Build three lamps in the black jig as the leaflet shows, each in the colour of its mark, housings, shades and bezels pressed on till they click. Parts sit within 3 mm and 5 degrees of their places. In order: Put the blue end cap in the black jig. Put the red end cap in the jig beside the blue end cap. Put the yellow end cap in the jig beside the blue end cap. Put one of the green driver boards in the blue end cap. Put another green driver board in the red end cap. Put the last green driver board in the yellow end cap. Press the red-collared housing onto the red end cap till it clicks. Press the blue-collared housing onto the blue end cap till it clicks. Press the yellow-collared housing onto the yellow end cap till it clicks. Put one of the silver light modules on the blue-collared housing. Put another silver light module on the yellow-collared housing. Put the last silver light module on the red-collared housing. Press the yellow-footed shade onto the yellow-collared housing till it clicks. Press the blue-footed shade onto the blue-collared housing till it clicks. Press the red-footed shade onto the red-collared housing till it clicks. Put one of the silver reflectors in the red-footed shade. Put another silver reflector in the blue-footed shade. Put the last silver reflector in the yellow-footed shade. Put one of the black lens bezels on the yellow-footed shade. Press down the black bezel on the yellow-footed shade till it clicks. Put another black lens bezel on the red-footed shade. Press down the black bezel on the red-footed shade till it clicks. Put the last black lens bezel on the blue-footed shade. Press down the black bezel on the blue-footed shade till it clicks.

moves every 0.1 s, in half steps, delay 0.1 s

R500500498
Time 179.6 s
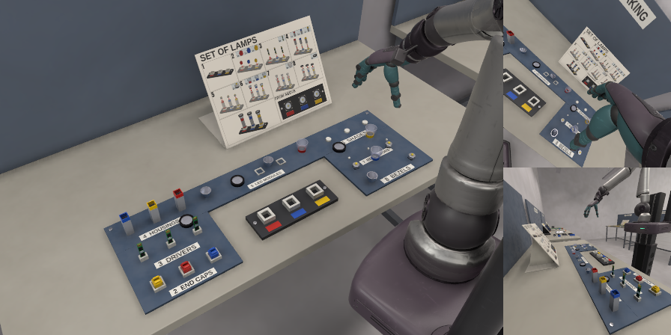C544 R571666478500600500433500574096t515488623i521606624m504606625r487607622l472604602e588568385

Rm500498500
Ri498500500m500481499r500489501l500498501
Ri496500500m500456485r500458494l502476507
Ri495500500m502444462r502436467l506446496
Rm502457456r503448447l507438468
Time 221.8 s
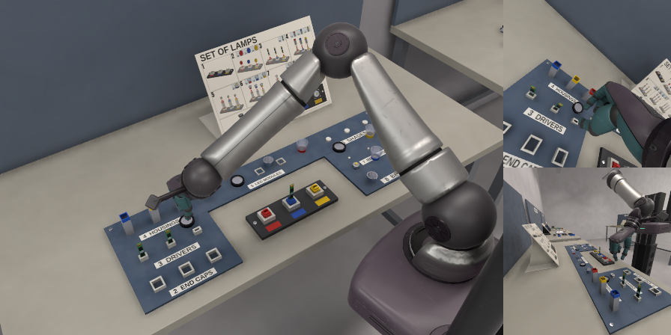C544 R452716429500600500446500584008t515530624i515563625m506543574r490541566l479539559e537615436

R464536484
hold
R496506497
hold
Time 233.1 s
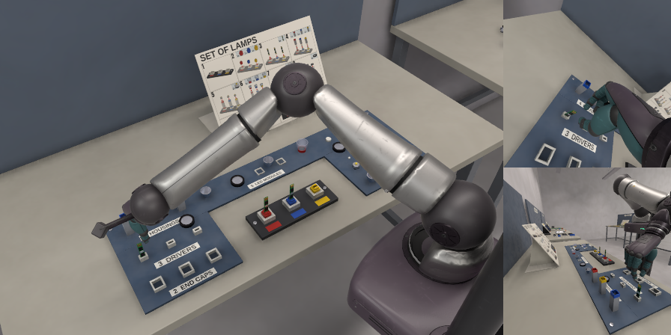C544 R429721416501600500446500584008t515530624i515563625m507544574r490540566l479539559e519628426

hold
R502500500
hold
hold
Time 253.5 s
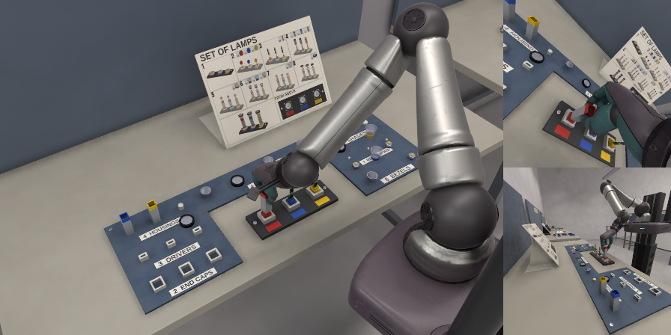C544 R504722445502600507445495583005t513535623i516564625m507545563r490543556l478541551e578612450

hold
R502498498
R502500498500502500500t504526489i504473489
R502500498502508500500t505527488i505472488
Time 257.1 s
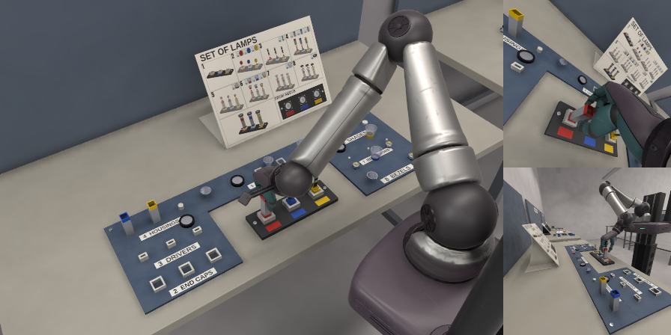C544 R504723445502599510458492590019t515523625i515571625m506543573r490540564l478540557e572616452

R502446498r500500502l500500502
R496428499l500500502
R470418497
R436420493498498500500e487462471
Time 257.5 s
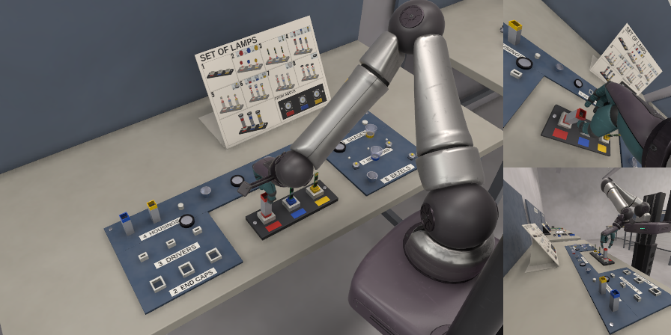C544 R504715445502599510458492590019t515523625i515571625m506543574r490540566l478539559e575609448

R398440489498496502500e452492486
R372462486496496501500e425516497
R360482486496494501500e406534502
R356492486496494501500e398546501
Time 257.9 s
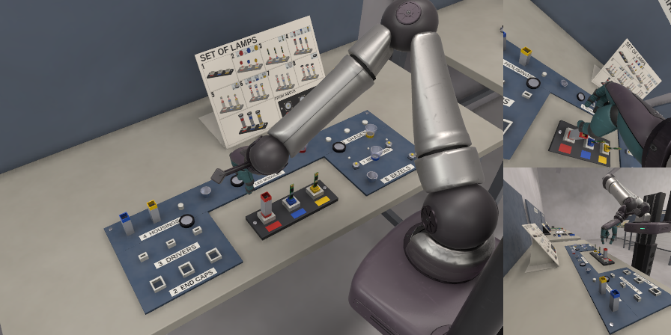C544 R488706443502600509456493590019t515523625i515571625m506543574r490540566l478539559e570605445

R354500485496494501500
R354504485494494501500
R354510485494492501500
R356514486493492503500e399566483
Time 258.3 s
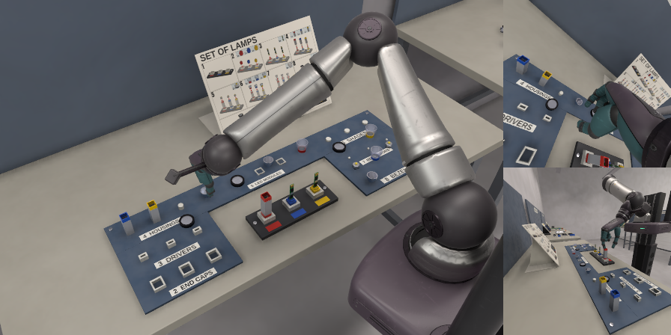C544 R465706441502600506453496588019t515523625i515571625m506543574r490540566l478539559e554613445

R356518486495492503500e400570477
R358522486495492503500e400576471
R358528486495494503500e399578460
R360534488495494503500e397582450
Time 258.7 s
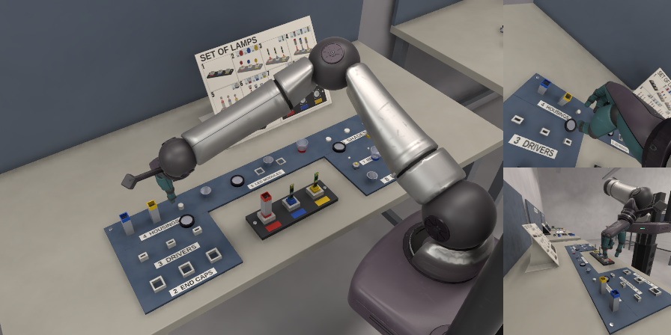C544 R441709439501600502449499586019t515523625i515571625m506543574r490540566l478539559e538623441

R366544489e401586440
R378554489498496502500e408592436
R408558492500496502500
R438556494
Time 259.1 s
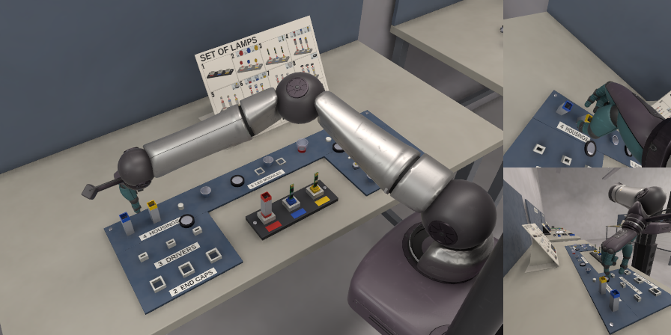C544 R420716437501600500447501585019t515523625i515571625m506543574r490540566l478539559e522636433

R470540499
hold
hold
R502500500500500502500
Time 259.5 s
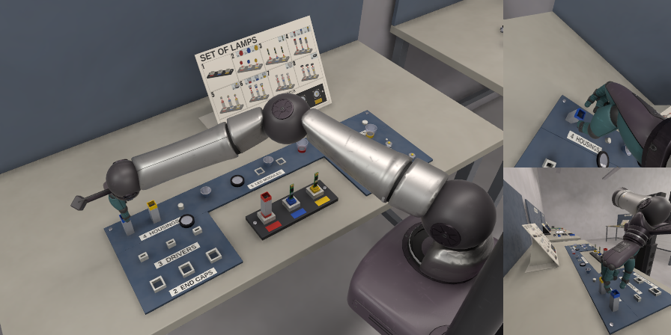C544 R414722436501600500446500584019t515523625i515571625m506543574r490540566l478539559e515644427

hold
hold
R502514500
R502532500
R502544500
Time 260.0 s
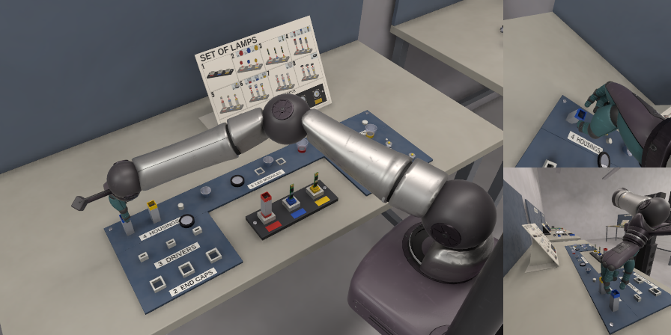C544 R414724436500600500446500584019t515523625i515571625m506543574r490540566l478539559e515644427

R502544500t500506500i500496500
R502532500
R502518500i500496500
Rt500505500i500496500
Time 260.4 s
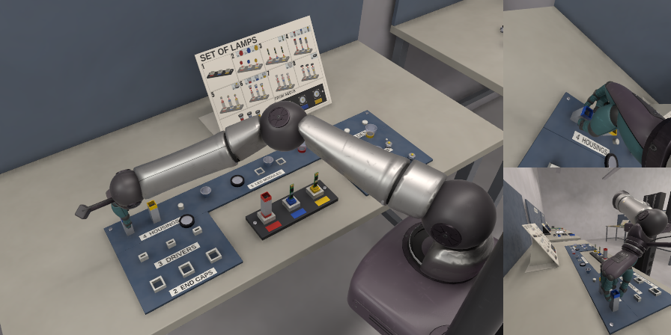C544 R414730436500600500446500584012t515528625i515568625m506543574r490540566l478539559e514648426

Rt500504500i500496500
Rt500504500i500495500
Ri500495500
Rt501509497i501491497m500500499r500500499l501500499
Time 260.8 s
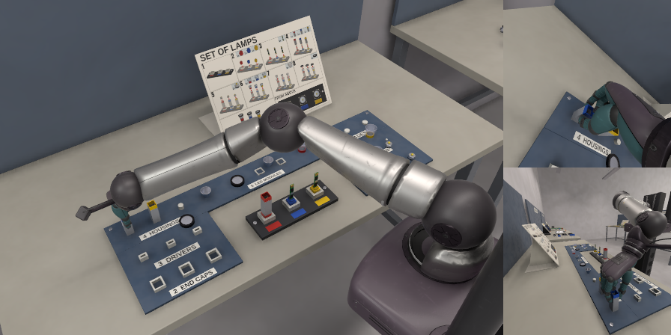C544 R414731436500600500446500584008t515531625i515564626m506543574r490540566l478539559e514649426

Rt502520493i503483494m500500497r500500497l501500497
Rt503528488i504476489
Rm500500497r500500497
R504496499i505475490m500500497r500500497l500500498
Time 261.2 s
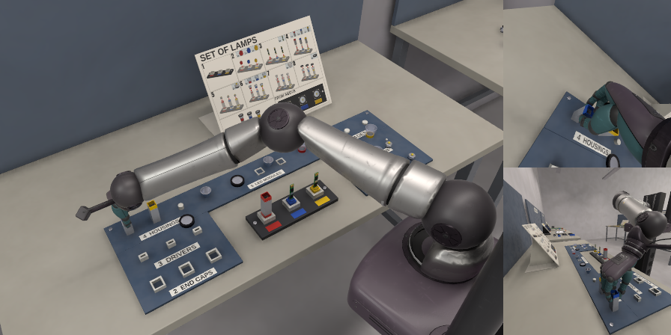C544 R414731437500600500446500584005t515533624i515563625m506543572r490540564l479539557e514649426

R504486499t503526490m500500497l500500498
R504470501m500500497r500500497l501501498
R506440501t503525490m500500497r500500497l501501498e509472508
R516414503e521454518
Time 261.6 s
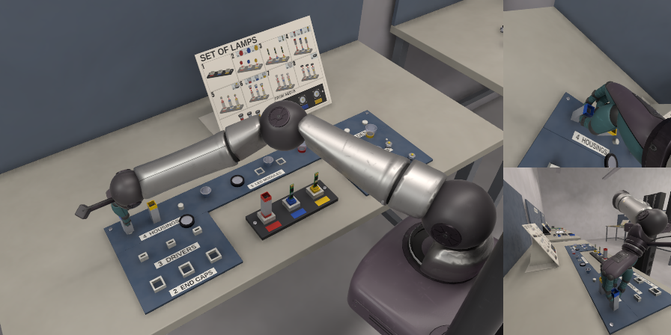C544 R414730436500600500446500584004t515534624i518563625m506544569r490540561l479540555e514648426

R547402508i501474489m500500497r500501497l500500498e544430538
R581404514e571416557
R614420520t505525490m500500497l500501498e592412568
R632436523t509524490i494476488m500501498r500501499l500501499e602414566
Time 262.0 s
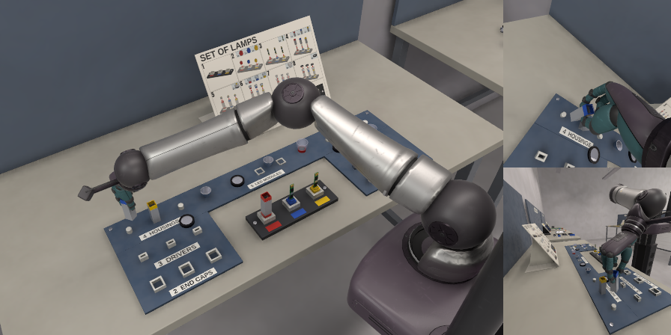C544 R421715438500600500446500584001t510536623i527560625m506544565r490541557l479540552e520638431

R644452523t513523490i492476488e613420562
R648462523500500500500t515523491i494475488m500501499r499501499e617426554
R652470524t515525490i499475489r499501499e620430545
R652474524502502498500e622436537
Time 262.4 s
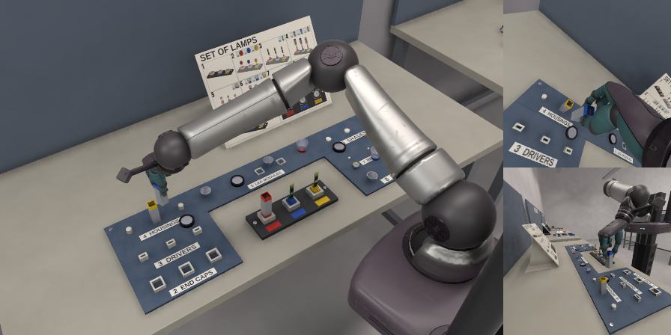C544 R442707442499600501446499584005t515533624i519562625m506545563r490542556l479541551e538625442

R654480526e623438527
R654484526t505528488i497475488r500501499e625442519
R654488526500500500500e630446512
R652490524500500500500e631450504
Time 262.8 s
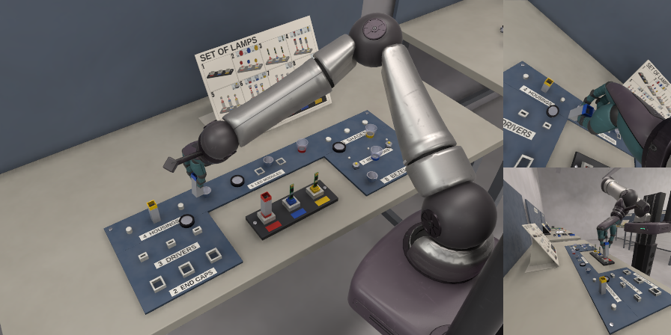C544 R463704445499600502447498585005t518533624i523562625m506545563r490542556l478541551e557614447

R652494524i504478491e633454496
R652496524t499527489e632458488
R652502524e633462480
R652506524t496525490i504477491e633466472
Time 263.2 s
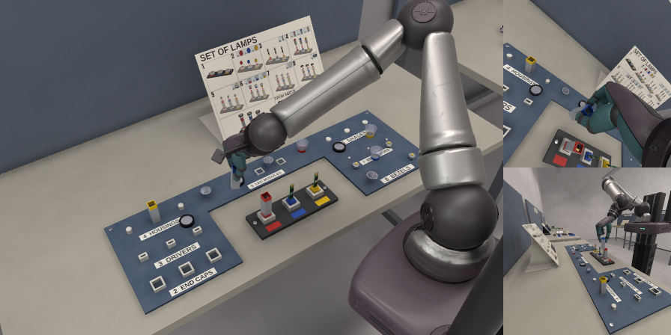C544 R490703450499600502447497585005t524534624i515562625m506545563r490543556l478541551e578606447

R648512523502500500500e629474467
R640518522e619482466
R617526518e595496476
R587528513t497525490i505475490e569506485
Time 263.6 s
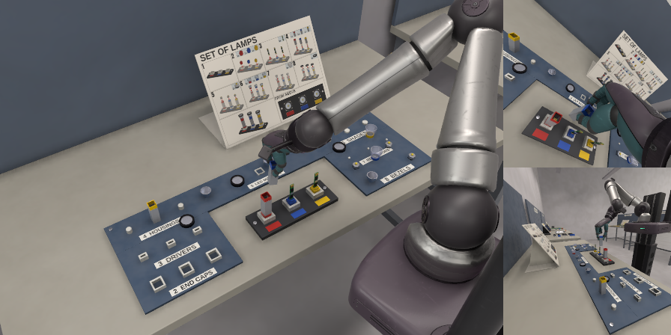C544 R513705454499600503447497585005t522534624i515563625m506545563r490543556l478541551e599602442

R552522507
Rt496525490
hold
hold
